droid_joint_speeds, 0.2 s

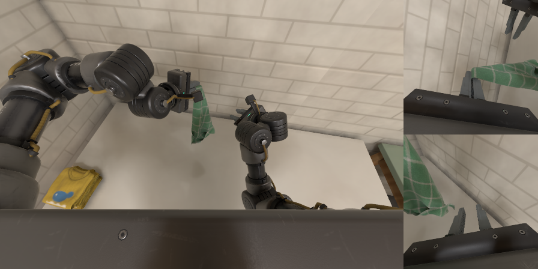R joints 17 -8 -18 126 83 -94 -113, 540 -145 1079, 73 36 -58, 62 -71 33, 26. L joints 83 21 -76 133 -84 -62 75, 534 22 1236, 79 -47 -40, -39 12 -91, 2. Torso joints 890. Base. Head 0 57. Camera 120 0 1572, 54 0 -84, 0 -100 0

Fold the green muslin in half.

[0.00, 0.00, 0.00, 0.00, 0.00, 0.00, 0.00, 0.77, 0.00, 0.00, 0.00, 0.00, 0.00, 0.00, 0.00, 1.00, 0.000, 0.000, 0.000, 0.00, 0.00, 0.00]
